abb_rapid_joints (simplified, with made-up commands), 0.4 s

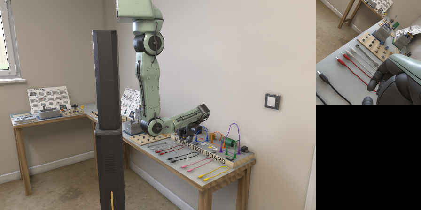R joints -21 -3 104 39 -102 -91, 342 235 96, 3 3 -100, -49 87 1, 5, tips 22 39 129, 24 73 131, 8 52 90, -13 48 80. Torso joints 799. Base. Camera -58 -1091 671, 16 96 -23, 99 -16 0
MoveAbsJ [-21.4,-3.2,104.2,38.5,-101.6,-90.7], v10, fine, tool0;
g_MoveTo 4.5;
Set_thumb [21.8,39.3,128.9];
Set_index [23.9,73.4,130.7];
Set_middle [7.9,52.4,89.6];
Set_ring [-13.4,48.3,79.6];
Set_torso [799.4];
Set_base [0.0,0.0,0.0];

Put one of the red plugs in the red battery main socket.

MoveAbsJ [-36.9,0.0,91.1,40.4,-98.5,-72.5], v300, fine, tool0;
g_MoveTo 4.4;
Set_thumb [21.7,39.3,128.9];
Set_index [23.9,73.1,130.6];
Set_middle [7.8,52.5,89.9];
